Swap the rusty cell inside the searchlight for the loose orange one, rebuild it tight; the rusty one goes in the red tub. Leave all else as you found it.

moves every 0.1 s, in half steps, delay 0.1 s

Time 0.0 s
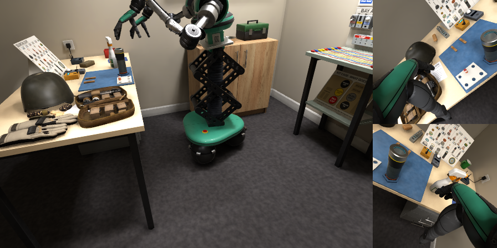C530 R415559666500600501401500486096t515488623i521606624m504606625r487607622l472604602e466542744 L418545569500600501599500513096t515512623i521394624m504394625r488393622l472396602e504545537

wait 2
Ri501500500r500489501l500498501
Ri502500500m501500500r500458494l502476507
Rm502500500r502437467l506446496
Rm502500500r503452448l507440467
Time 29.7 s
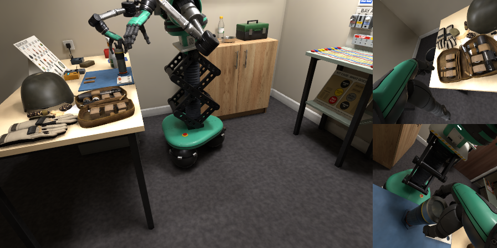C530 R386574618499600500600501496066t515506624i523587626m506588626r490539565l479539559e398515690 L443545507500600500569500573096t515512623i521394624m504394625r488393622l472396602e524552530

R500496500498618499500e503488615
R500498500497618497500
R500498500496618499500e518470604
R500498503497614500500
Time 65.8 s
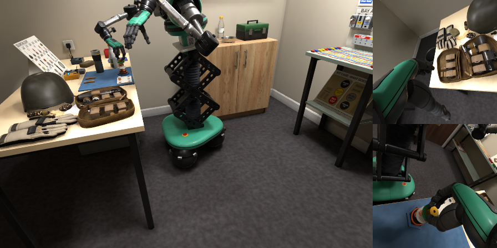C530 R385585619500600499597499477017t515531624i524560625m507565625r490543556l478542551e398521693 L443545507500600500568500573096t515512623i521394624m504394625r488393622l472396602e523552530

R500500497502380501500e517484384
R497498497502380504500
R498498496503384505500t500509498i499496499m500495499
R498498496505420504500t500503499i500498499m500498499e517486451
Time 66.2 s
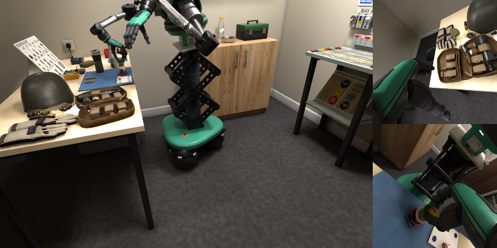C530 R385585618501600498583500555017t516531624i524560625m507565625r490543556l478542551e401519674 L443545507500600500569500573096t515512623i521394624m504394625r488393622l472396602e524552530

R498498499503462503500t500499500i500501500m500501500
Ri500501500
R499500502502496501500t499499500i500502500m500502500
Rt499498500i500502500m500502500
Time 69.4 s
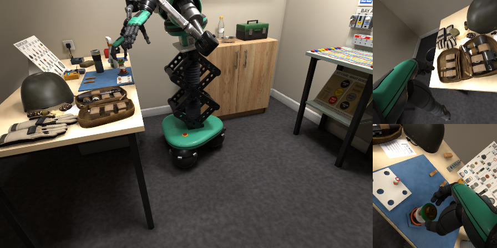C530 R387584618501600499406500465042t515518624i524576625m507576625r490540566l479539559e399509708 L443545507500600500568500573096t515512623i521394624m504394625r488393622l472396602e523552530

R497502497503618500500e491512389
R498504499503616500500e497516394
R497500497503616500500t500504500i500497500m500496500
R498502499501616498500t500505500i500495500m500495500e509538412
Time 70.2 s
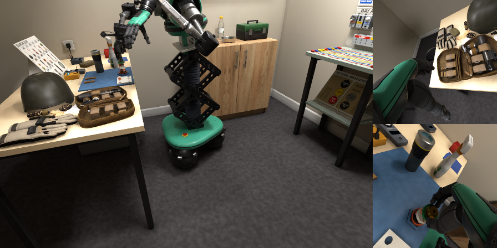C530 R385585617500600500467500594028t515525624i524569625m507568625r490540566l479539559e400519675 L443545507500600500568500573096t515512623i521394624m504394625r488393622l472396602e524552530

Rt500504500i500496500m500495500
Rt500504500i500496500m499500500
Rt500504500i500496500m500501500
R500500500500496500500t500505500i500495500
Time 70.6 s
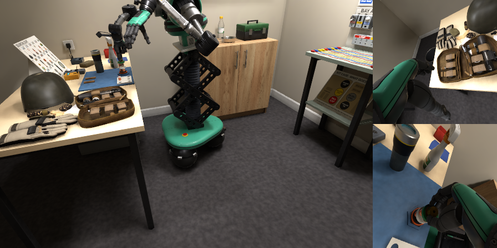C530 R385585617500600500476500597021t516530625i524564625m506567626r490540566l479539559e401520674 L443545508500600500569500573096t515512623i521394624m504394625r488393622l472396602e524552530

Rt499505500i500498500
Rt500503499m500496499
R502500501499484502500t500508497i499496498m499494498r500500498l500501498
R503500500499442502500t501512496i499494498m499492497r500500497l501500497
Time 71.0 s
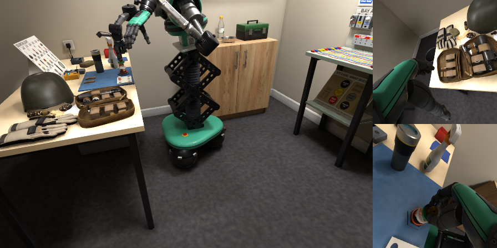C530 R385585617500600500471500596018t515531624i524563625m506566626r490540566l479539559e401520674 L443545507500600500568500573096t515512623i521394624m504394625r488393622l472396602e524552530

R503498500500404500500r500500497l501500497e487462542
R504498501500384500500r500500497l501500498
R506498502500382500500r500500497l500500498e488454572
R506498502500382500500r500500497l500500498
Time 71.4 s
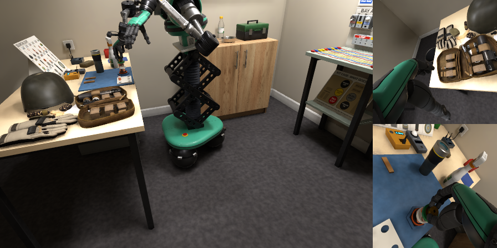C530 R386585617500600500415500552016t517532624i524562625m506565625r490540562l479539555e398512685 L443545507500600500568500573096t515512623i521394624m504394625r488393622l472396602e524552530

R505498504499382502500e497460591
R505498504499384502500t498512496r500500497l500501498
R503498505499388502500e509472596
R502498504500394500500
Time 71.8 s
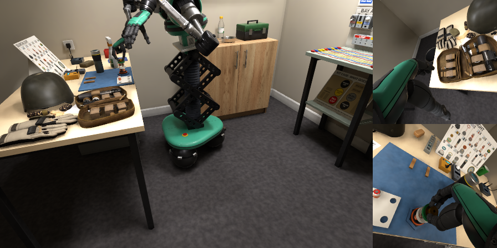C530 R387585618500600500403500475016t517533624i524562625m506566625r491540558l479540553e398506703 L443545507500600500569500573096t515512623i521394624m504394625r488393622l472396602e524552530

R500498503500402500500t497511497r499501499l500501498
R499498504498406499500e517486566
R499498504498412499500
R497498503497422500500r500501499l500501499e513468525
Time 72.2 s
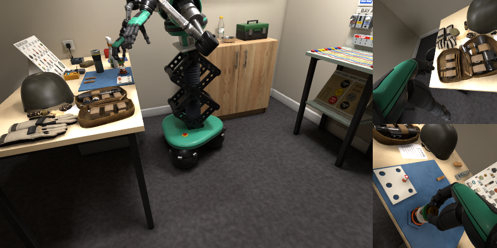C530 R387585618500600501440501420016t516533624i524562625m506566625r490541557l478541551e401502716 L443545507500600500569500573096t515512623i521394624m504394625r488393622l472396602e523552530

R497498503498430499500
R496498502498436499500
R494498500498440499500r500502499e499518513
R493498499497444500500e494564522
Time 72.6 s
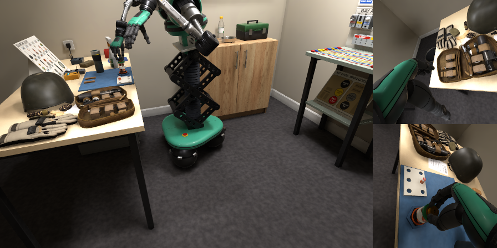C530 R387585619500600501482501402016t515533624i524562625m506566625r490542556l478542551e402499717 L444545507500600500569500573096t515512623i521394624m504394625r488393622l472396602e524552530

R493498502500438500500e493592520
R495498503500426500500
R496498502500414500500
R497498500498406499500
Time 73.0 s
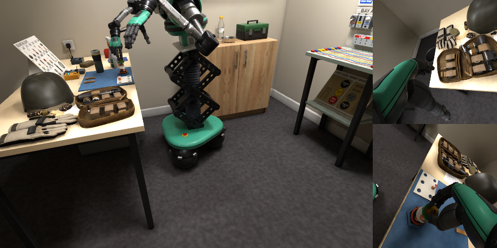C530 R386585619499600501531501405016t515533624i524562625m506566625r490543556l478542550e401515718 L443545508500600500569500573096t515512623i521394624m504394625r488393622l472396602e524552530

R497498500500400500500e484538430
R496498499500394500500
R497498497501388498500e487514390
R498500496501382498500
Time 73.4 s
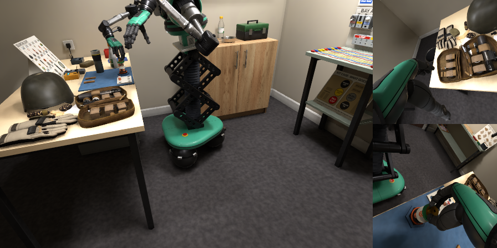C530 R386585619500600499586500449016t515533624i524562625m506566625r490543556l478542550e398521702 L443545508500600500569500573096t515512623i521394624m504394625r488393622l472396602e524552530

R498500496502380501500e502498377
R498500496502380501500e511488379
R498498496503380503500
R500498494503380503500e522486405
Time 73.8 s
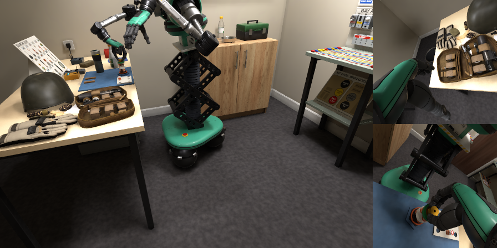C530 R385585619500600498596500529016t515533624i524562625m506566625r490543556l478542550e399520679 L443545507500600500568500573096t515512623i521394624m504394625r488393622l472396602e524552530

R501500496503400503500t499506498i499497499m500496499
R500500497504442501500t500501500i500499500m500499500
R500500500t500499500i500501500m500501500
R500500500502496501500t500499500i500502500m500502500
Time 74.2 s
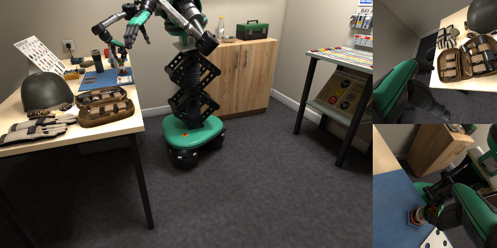C530 R385585618501600500573500568018t516531625i524562625m506567626r490543556l478542550e402519671 L443545507500600500569500573096t515512623i521394624m504394625r488393622l472396602e524552530

Rt499498500i500503500m500503500
Rt499498500i500503500m500503500
Rt499491500i500509500m500507500r500499502l500499501
Rt499489500i499512500m500508500r500498506l501498505
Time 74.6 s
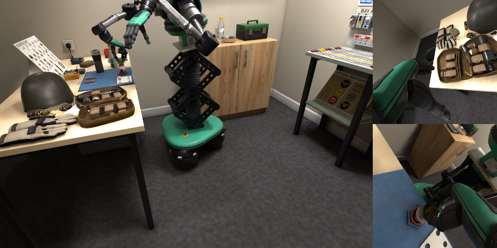C530 R385585618500600500573500569027t515527625i524568625m506571625r490543556l478542551e402519671 L443545507500600500568500573096t515512623i521394624m504394625r488393622l472396602e524552530

Rm501505500r500499505l500498504
Ri500503500m501501500r500499503l501499505
R499498502500516500500r500500502l500499504
R500498503500556500500m500499500r500500502l501499504e492502527
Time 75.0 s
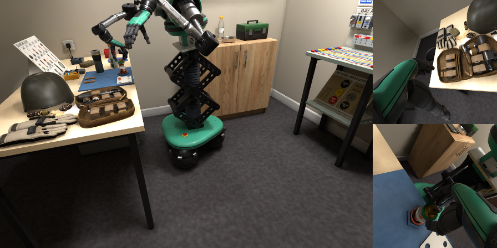C530 R385585618500600500575500566042t515519624i524576625m507576626r490541562l479539557e402519671 L443545507500600500568500573096t515512623i521394624m504394625r488393622l472396602e524552530

R500496506500594500500r500500502l500500502
R500496506500614500500r500500502l500500501
R502496504498618499500r500500502e481506600
R503496503498618499500
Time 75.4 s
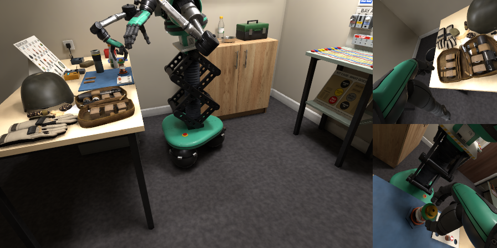C530 R385585619499600501600501502042t515518624i524576625m506576625r490541564l478539559e398520685 L443545507500600500569500573096t515512623i521394624m504394625r488393622l472396602e524552530

R503496503498616499500r500499501e493492617
R505498504497616497500r500499501
R503498503497618497500e510480613
R504496501497618500500
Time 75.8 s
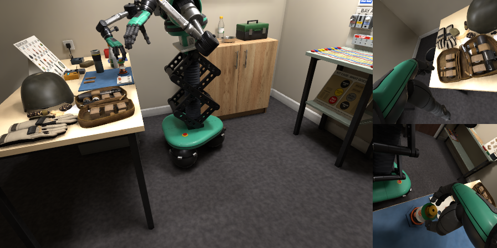C530 R386585619500600501570501429042t515518624i524576625m506575625r490540566l478539559e398518708 L443545507500600500569500573096t515512623i521394624m504394625r488393622l472396602e524552530

R506496500497610500500e519454581
R507498498497594500500e516440549
R504498498497578500500
R503498497497570500500e510424498
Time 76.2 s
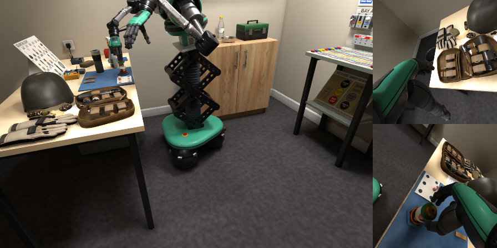C530 R386584619499600501511501401042t515518624i524576625m506575625r490540566l478539559e401507718 L444545507500600500568500573096t515512623i521394624m504394625r488393622l472396602e524552530

R504498498498564499500
R506498500498560499500e506456490 Le500500500
R504500501498558499500e502504504
R503502500500562500500e495536509
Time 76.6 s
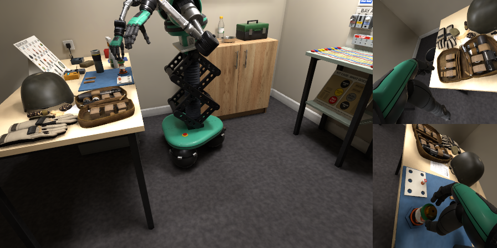C530 R387584619500600500469500405042t515518624i524576625m506575625r490540566l478539559e403498718 L443545507500600500569500573096t515512623i521394624m504394625r488393622l472396602e524552530

R498500499500576500500
R498498496500592500500
R497496495500604500500e483520450
R500498494500612500500
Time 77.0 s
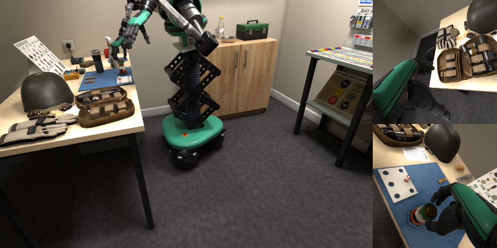C530 R387584618501600500421501439042t515518624i524576625m506575625r490540566l478539559e400505714 L443545508500600500568500573096t515512623i521394624m504394625r488393622l472396602e523552530

R498500496502616501500e482514402
R498502496502616501500
R497500497503616500500e495524394
R498504499501618498500t500501500m500498500
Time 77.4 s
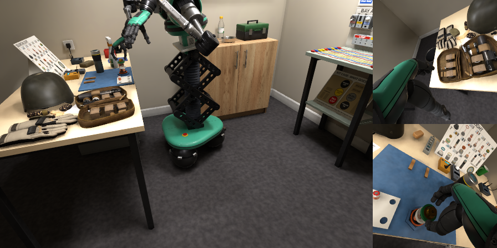C530 R386584618500600499401500514042t515518624i524576625m506575625r490540566l478539559e398509695 L443545507500600500569500573096t515512623i521394624m504394625r488393622l472396602e524552530

R498502499501618498500t500505500i500495500m500495500e507538407
R498504499503618497500m500495500
R498504499503616497500t500505500i500495500m500495500e515532425
R499504502503614497500t500504500i500495500m500495500
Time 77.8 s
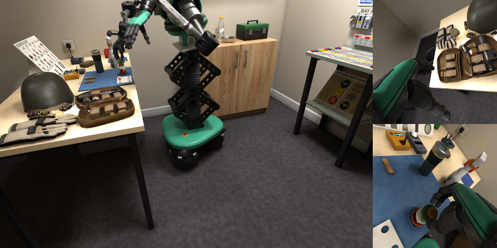C530 R385585617500600499442501582032t515523624i524571625m506570626r490540566l478539559e399517679 L443545507500600500568500573096t515512623i521394624m504394625r488393622l472396602e524552530

R499500502503584500500t500504500i500496500m500495500
Rt500505500i500496500m500494500
Rt500505500i500496500m500499500
Rt500505500i500496500
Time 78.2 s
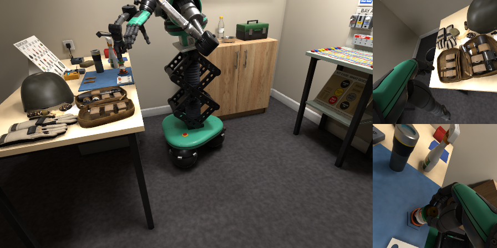C530 R385585618500600501476499597022t515528625i524565625m506566626r490540566l478539559e401521674 L443545507500600500569500573096t515512623i521394624m504394625r488393622l472396602e524552530

R500500500498496499500t500499500i500495500
Rt500499500i500495500
R500500500500496500500t500504499i499500500m500497499
R501500498500496500500t501509498i499498499m500495498r500500499l501500499
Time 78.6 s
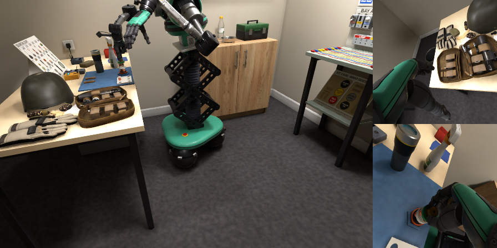C530 R385585618500600500474500597020t515529625i524562626m506566626r490540566l478539559e401520674 L443545507500600500569500573096t515512623i521394624m504394625r488393622l472396602e524552530

R503500500499466502500t501510498r500500497l501500497e495482512
R504498498499422502500i499495498m500495498
R504498501500390500500m500494498r500500497l501500497
R504498501502382501500t499510497i499494498r500500497e486456565
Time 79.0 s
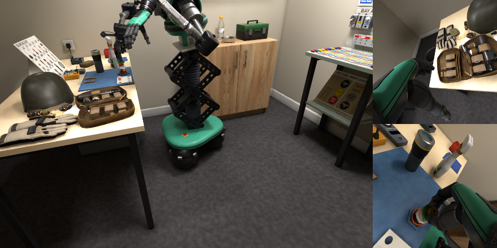C530 R385585617500600500434500576018t516531625i523562625m507565625r490540563l479539556e399516680 L443545507500600500569500573096t515512623i521394624m504394625r488393622l472396602e524552530

R504498501500382500500t499511497m499494498r500500497l500500498
R504498501500382500500t499512496m499494498r500500497l500500498e494456585
R505498504500382500500t498512496r500500497l500501498
R505498504499386502500m500493498l500501498e505468600
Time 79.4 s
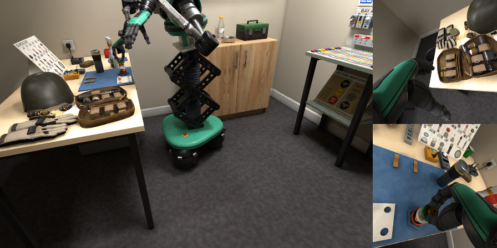C530 R386585617500600501400500503016t516532624i524562625m506565625r491540559l479539553e398507696 L443545507500600500569500573096t515512623i521394624m504394625r488393622l472396602e524552530

R503498505499392502500r499501498
R502498504499398502500e514484590
R499498504498404499500r500501499l500501499
R499498504498408499500e518478556
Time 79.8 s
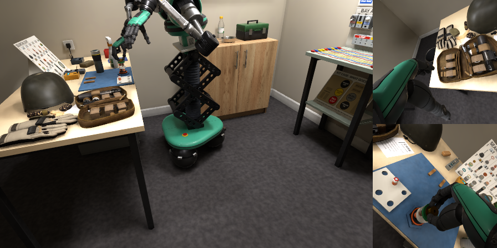C530 R387585618500600501423500436016t516532624i524562625m506566626r490541557l479540552e400504713 L443545507500600500568500573096t515512623i521394624m504394625r488393622l472396602e523552530

R499498504498418499500
R497498503498426499500t498510497m500492497r500502499l500501499
R497498503498434499500
R493498502498438499500
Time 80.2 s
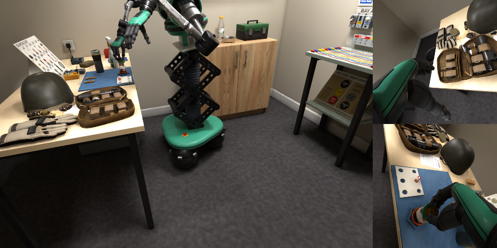C530 R387585619500600501467501406016t516532624i524562625m506566625r490542556l478542551e403498717 L443545507500600500569500573096t515512623i521394624m504394625r488393622l472396602e524552530

R494498500500442500500e497536513
R494498500500442500500e493580520
R496498502498432499500
R495498503498420499500t497511497r499501500
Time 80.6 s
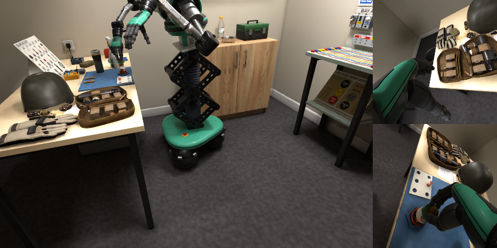C530 R387585619500600501509501400016t515532624i524561625m506565625r490543556l478542551e402510719 L443545507500600500569500573096t515512623i521394624m504394625r488393622l472396602e524552530

R496498502500410500500
R497498500500404500500
R496498499500396500500
R496500499500390500500e485520399
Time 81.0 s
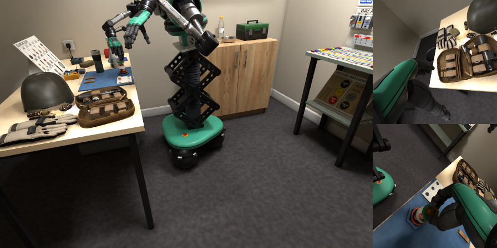C530 R386585619500600500568500426016t514532624i523561625m506565625r490543556l478542551e399520710 L443545507500600500568500573096t515512623i521394624m504394625r488393622l472396602e524552530

R497500497502384501500
R498500496502382501500e498500375
R498500496503380500500e508492376
R498498496503380503500
